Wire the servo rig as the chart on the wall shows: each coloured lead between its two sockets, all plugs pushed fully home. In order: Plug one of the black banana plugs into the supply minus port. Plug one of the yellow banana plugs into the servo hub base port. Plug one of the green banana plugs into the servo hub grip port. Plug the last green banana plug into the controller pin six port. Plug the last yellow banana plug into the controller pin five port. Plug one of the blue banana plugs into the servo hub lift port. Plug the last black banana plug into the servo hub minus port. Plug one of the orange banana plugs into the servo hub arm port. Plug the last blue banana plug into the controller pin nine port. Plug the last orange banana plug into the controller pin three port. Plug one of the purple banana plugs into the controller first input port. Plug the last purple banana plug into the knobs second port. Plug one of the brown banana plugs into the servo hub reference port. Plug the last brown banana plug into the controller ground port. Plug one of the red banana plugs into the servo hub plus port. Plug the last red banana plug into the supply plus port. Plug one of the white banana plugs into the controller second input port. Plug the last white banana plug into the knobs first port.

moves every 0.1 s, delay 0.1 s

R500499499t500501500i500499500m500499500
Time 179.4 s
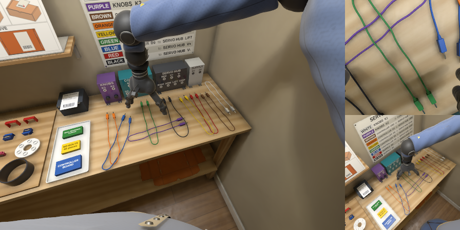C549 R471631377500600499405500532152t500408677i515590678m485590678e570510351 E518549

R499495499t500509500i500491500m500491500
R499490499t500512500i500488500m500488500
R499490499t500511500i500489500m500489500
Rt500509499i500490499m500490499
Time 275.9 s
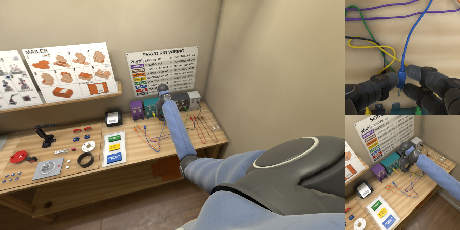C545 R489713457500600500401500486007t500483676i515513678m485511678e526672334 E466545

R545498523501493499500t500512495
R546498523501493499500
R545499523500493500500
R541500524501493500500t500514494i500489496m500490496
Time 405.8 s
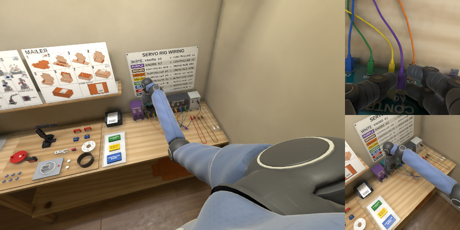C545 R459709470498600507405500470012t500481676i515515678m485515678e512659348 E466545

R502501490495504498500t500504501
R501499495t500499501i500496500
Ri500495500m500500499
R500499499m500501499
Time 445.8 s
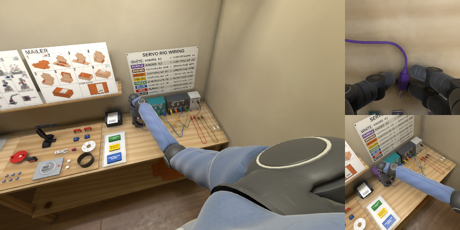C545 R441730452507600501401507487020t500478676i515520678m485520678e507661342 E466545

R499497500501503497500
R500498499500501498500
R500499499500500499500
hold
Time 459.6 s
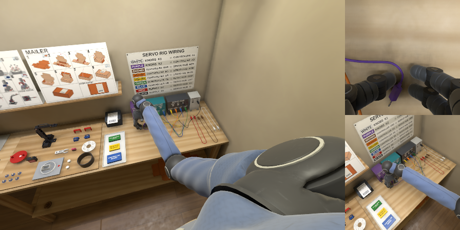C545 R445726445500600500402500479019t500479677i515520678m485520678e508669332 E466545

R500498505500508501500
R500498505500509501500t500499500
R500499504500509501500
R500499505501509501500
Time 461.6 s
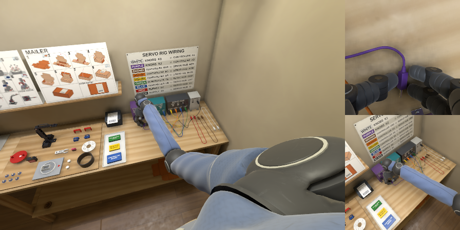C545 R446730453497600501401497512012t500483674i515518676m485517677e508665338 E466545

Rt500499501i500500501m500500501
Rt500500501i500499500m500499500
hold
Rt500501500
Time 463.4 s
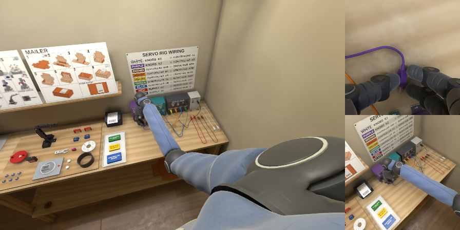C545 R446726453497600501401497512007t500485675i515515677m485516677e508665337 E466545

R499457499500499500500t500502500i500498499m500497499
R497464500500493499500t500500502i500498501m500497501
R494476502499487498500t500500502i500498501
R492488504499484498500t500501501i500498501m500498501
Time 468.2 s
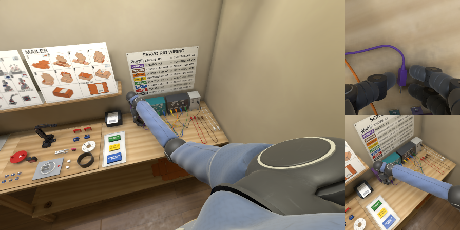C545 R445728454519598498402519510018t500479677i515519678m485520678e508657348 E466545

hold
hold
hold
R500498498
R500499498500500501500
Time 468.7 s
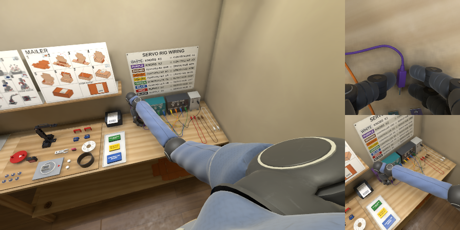C545 R445729454519598498402519511018t500479677i515519678m485520678e507657348 E466545

R500500498
R500500498
hold
Rt500505500i500495500m500496500
hold
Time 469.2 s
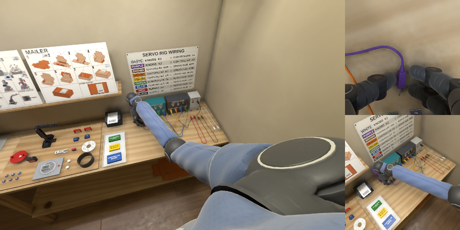C545 R445729454518598498402518511017t500479677i515519678m485519678e507657348 E466545

Rt500506500m500496500
Rt500506500i500495500m500496500
Rt500501500i500500501m500496500
Rt500502499i500499500m500499500
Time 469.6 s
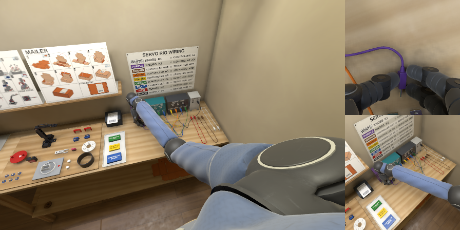C545 R445729454518598498402518511008t500484677i515515678m485516678e507657348 E466545

Rt500505497i500497498m500497498
Rt500509496i500494497m500496498
hold
Rt500506497i500495498
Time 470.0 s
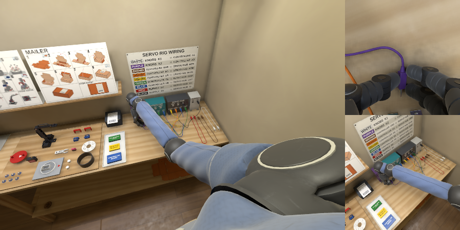C545 R445730454518598498402518511007t500485676i515514678m485515678e507657348 E466545

Rt500506498
Rt500505498
Rt500504499i500496499m500497499
R500499499500500501500
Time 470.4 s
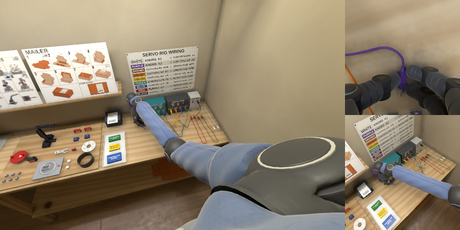C545 R445729454518598498402518511006t500486676i515514678m485515678e507657348 E466545

R500498499500500502500
R500498499501500503500
R501498499501500504500
R501498498501500504500
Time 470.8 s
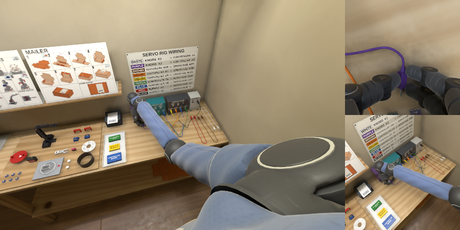C545 R445729454514599498402514511005t500487676i515513678m485514677e508658347 E466545

R501498498500500504500t500503499i500497499m500497499
R501498499500500503500
R500498499501500503500
R500497499501500504500
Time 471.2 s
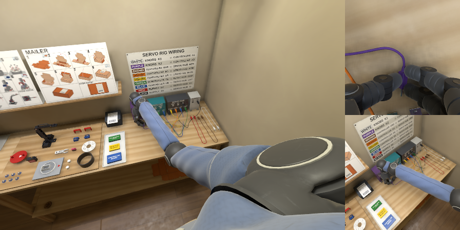C545 R445729454509600499401509511002t500488676i515512677m485512677e508660344 E466545

R501497499501500504500t500503499m500499500
R501498498501500503500
R500498498500499503500i500497499m500499500
R500495499500498503500t500501500i500498499
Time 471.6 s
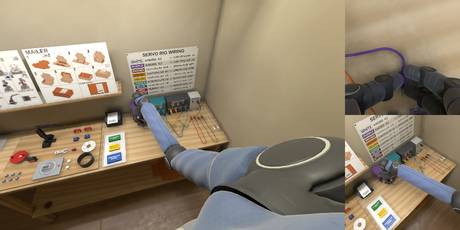C545 R445728453503600500401503511000t500490675i515511677m485512677e508663341 E466545

R499490500501497502500i500497499m500498500
R499490500501497501500t500502499m500497499
R500494499t500504499i500496499
Rm500496499
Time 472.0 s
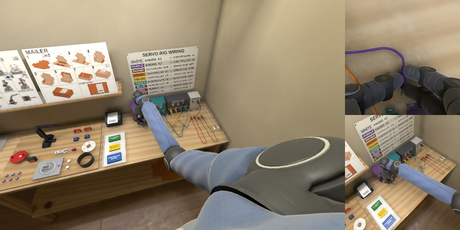C545 R445726454500600500400500507000t500490675i515511677m485511677e507663340 E466545

Rt500505498i500495498m500496498
Ri500494498m500495498
R500500499
R501503499t500504499
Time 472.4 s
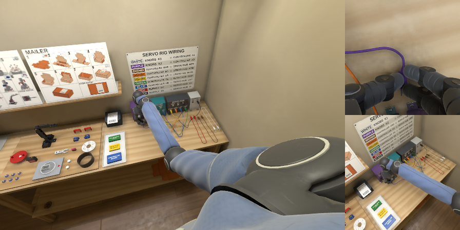C545 R445726454500600500400500507000t500491675i515510677m485511677e507663340 E466545

R501503498500501500500t500502499i500497499m500497499
R500500498500502500500t500501500i500501500m500501500
R500499499500502500500t500499500i500502500m500502500
R500498499t500497500i500503500m500503500
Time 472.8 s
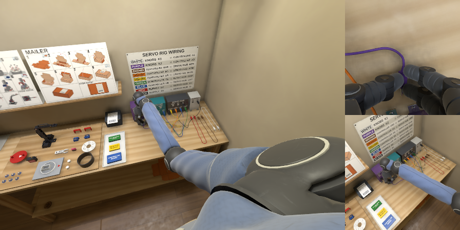C545 R445727454500600500400500509000t500490676i515511678m485512677e508664339 E466545

Rt500495500i500504500m500504500
Rt500492500i500507500m500506500
Rt500492500
Rt500494501m500504501
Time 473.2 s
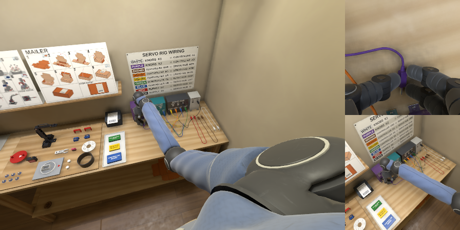C545 R445727454500600500400500509009t500484676i515516678m485516677e508663340 E466545

R500500499t500496501
R501502499
R501503499i500501500m500501500
R500504499
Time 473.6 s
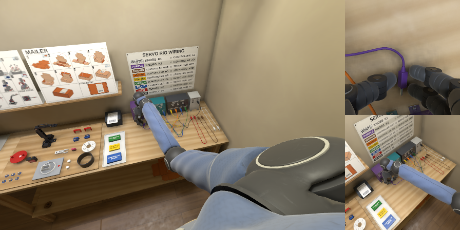C545 R445728454500600500400500509017t500479676i515519678m485519678e508663340 E466545

R500502499
hold
hold
hold
R499499500500499500500
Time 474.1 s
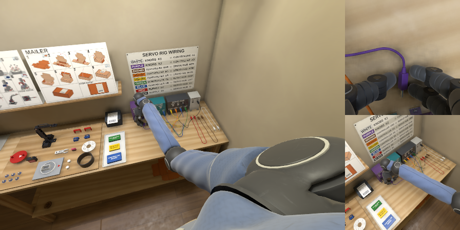C545 R445730454500600500400500509018t500479676i515520678m485520678e508663340 E466545

R499499502500497500500t500504500i500497500m500496500
Rt500505500i500496500m500495500
hold
R499499498t500505500i500496500m500495500
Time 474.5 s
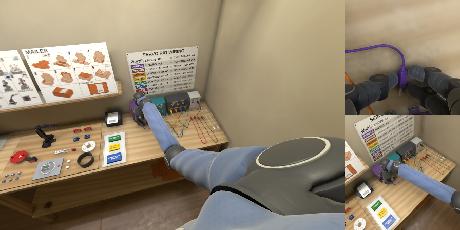C545 R445730455500600500400500506012t500483677i515517678m485516678e508663341 E466545

Rt500501500i500499500m500499500
Rt500504498i500498499m500498499
Rt500505497m500497498
Rt500506498i500496499m500496499
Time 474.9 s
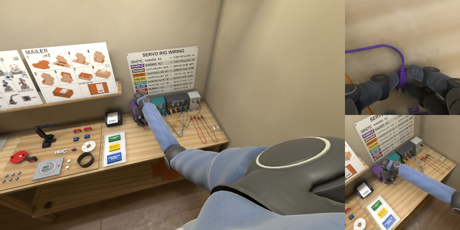C545 R445730455500600500400500506010t500483677i515516678m485515678e508663341 E466545

Rm500496499
hold
hold
R499499497500496500500
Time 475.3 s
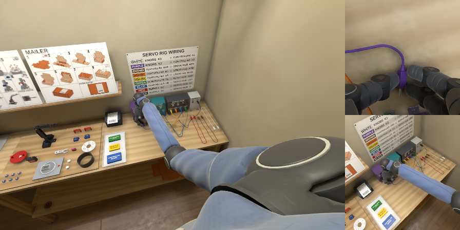C545 R445730455500600500400500506009t500484677i515516678m485515678e508663341 E466545

R497499496500493500500
R496498496500492500500
R496498495500491500500
R496499495500491500500
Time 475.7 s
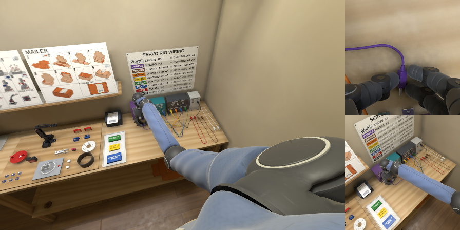C545 R444730454500600500400500496009t500484677i515516678m485515678e507663341 E466545

R496499496500491500500
R496498496500491500500
R496498495500491500500
R496498495500491500500
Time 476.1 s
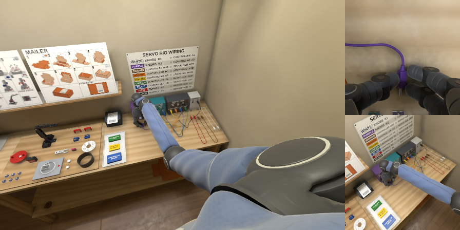C545 R442730452500600500402500482009t500484677i515516678m485515678e507663340 E466545

R496498496500492501500
R496498496500492501500
R496498495500491500500
R495498495501490500500
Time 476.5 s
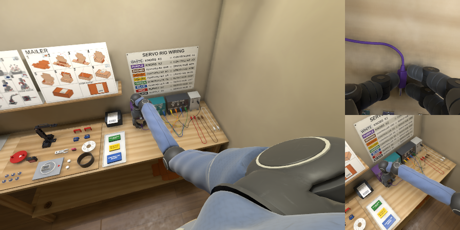C545 R440730451500600500405500469009t500484677i515516678m485515678e506663340 E466545

R495498495501490500500
R496498494500489500500
R496498494500488500500
R495498495500488500500
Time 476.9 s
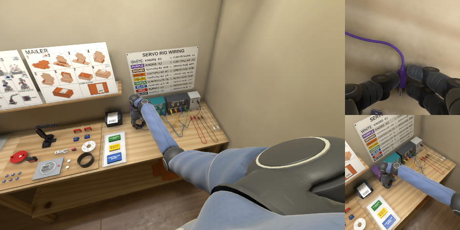C545 R439730449500600500411500454009t500484677i515516678m485515678e506663339 E466545

R495498495500489500500
R496498494500489500500
R496499494500488500500
R495499494500488500500
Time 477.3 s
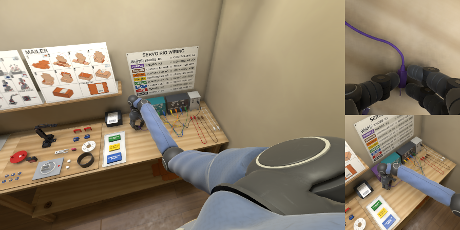C545 R437730447500600500421500439009t500484677i515516678m485515678e505663339 E466545

R495498494500489500500
R496498494500489500500
R496499494500488500500
R496499494500488500500
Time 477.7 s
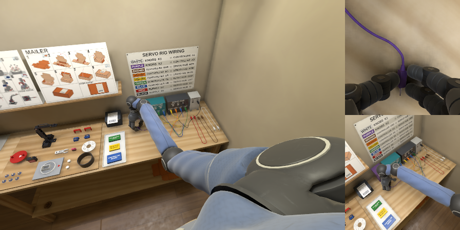C545 R435730445500600500433500425009t500484677i515516678m485515678e504663339 E466545

R496498494499488500500
R496498494499489500500
R496499494500489500500
R497499493500488500500
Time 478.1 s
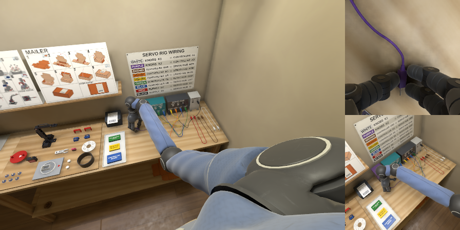C545 R433730443500600500448500415008t500484677i515516678m485515678e503662339 E466545

R497498492500488500500
R496499492500489500500
R496499493500489500500
R496498493500488500500
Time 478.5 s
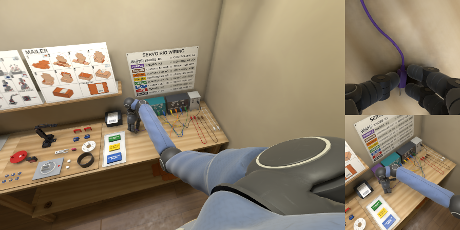C545 R432730440500600500464500407008t500484677i515516678m485515678e502662338 E466545

R496499492500488500500
R496499492500488500500
R496498492500488500500
R496498492500489500500
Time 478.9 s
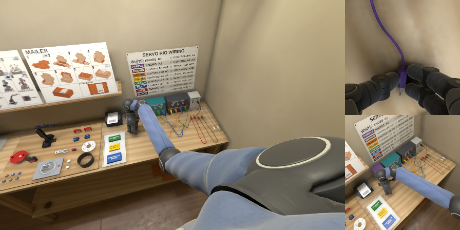C545 R430730437500600500482500402008t500484677i515516678m485515678e501663337 E466545

R497499493500489500500
R497499494500490500500
R497498494499492500500
R498498496499495500500
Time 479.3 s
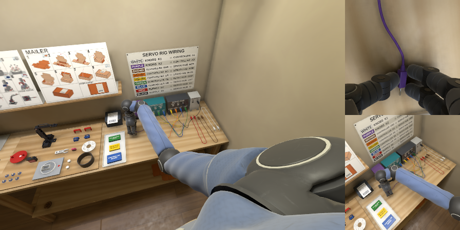C545 R429730435500600500498500400008t500484677i515516678m485515678e501663337 E466545

hold
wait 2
Rm500497499
Rt500501500i500499500m500499500
Rt500499500i500501500m500501500
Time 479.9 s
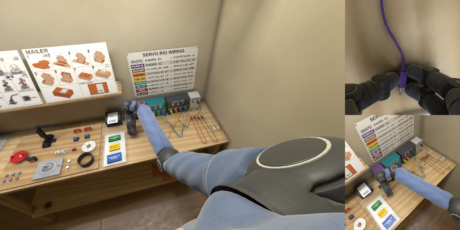C545 R428730435500600499501499400008t500484677i515516678m485515678e500662337 E466545

Rt500498500i500502500m500502500
Rt500497500i500504500m500504500
Rt500495500i500505500m500505500
Rt500495500
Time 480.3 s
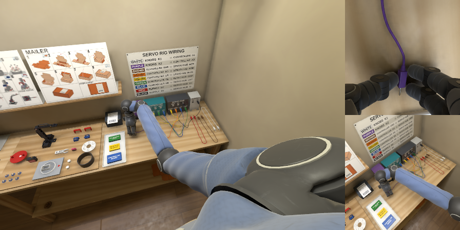C545 R428730435500600499501499400012t500482677i515518678m485517678e500662337 E466545

R500498498m500503500
hold
hold
hold
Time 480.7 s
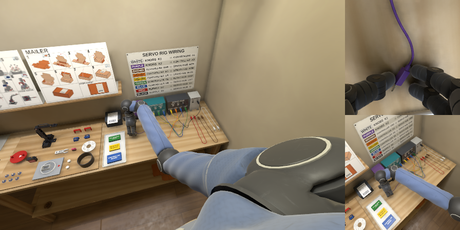C545 R428730435500600499501499400021t500478677i515522678m485521678e500662337 E466545

hold
hold
hold
Ri500499500
hold
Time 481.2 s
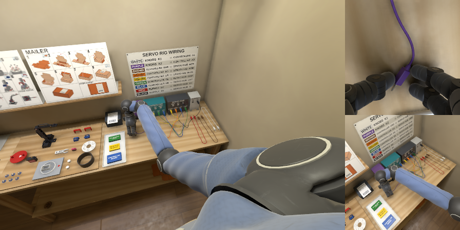C545 R428730435500600499501499400022t500477677i515522678m485521678e500662337 E466545

hold
R500498499500504500500
R501498500500509500500
R501498500500512500500
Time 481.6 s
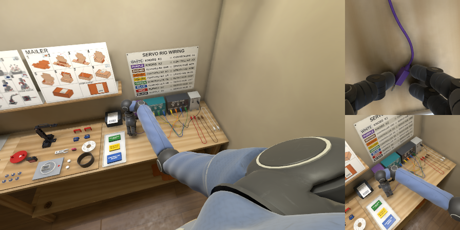C545 R429729435500600499497499400021t500477677i515521678m485521678e499662336 E466545

R501498499500514500500
R501498499500514500500
R502498500500514500500
R501498501500514500500
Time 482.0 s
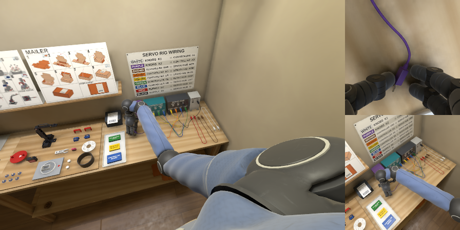C545 R429730435500600499476499403021t500477677i515521678m485521678e500663335 E466545

R501498501499514500500
R502498501499514500500
R501498501500514500500
R501498501500514501500
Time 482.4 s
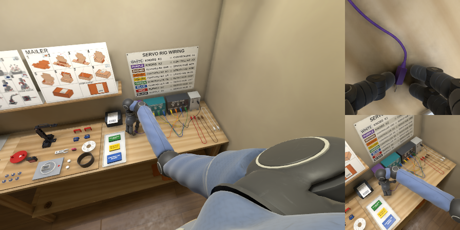C545 R430730436499600497455497411021t500477677i515521678m485521678e500664334 E466545

R502498501500514501500
R502498501500514500500
R502499502500514500500
R501499502500511500500
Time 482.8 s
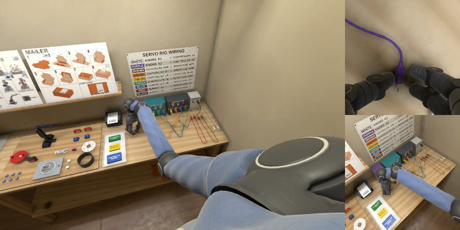C545 R431729437498600497437497423021t500477677i515521678m485521678e500665333 E466545

R501498500500508500500
R501498499500505500500
hold
hold
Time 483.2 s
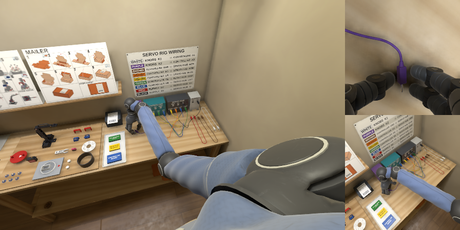C545 R431729438497600497429496430021t500477677i515521678m485521678e501665333 E466545

R500498497503496498500t500502500i500499500m500499500
R501498495504493496500
R501498496503495497500t500501500
Rm500499500
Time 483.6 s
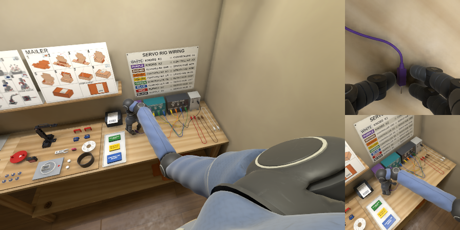C545 R432729437501600501433501426019t500479677i515520678m485520678e503666333 E466545

R499498498500499500500
hold
hold
R501498498502498498500
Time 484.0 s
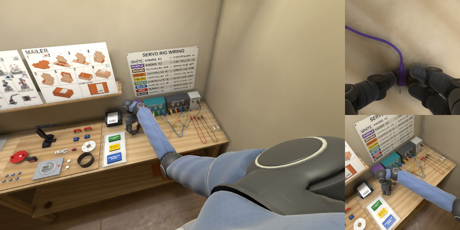C545 R432729437501600501434502425019t500479677i515520678m485520678e503666333 E466545

R502498497504496497500
R501500497503497498500
R501501498
hold
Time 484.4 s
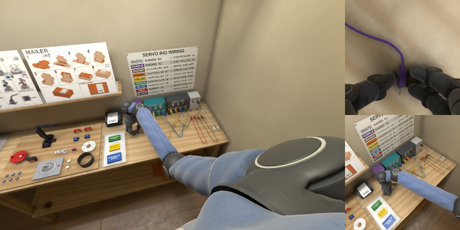C545 R432730437504600505437507423019t500479677i515520678m485520678e506667333 E466545

Rt500505500i500495500m500496500
Rt500506500m500495500
Ri500495500m500495500
Rt500506500i500495500m500495500
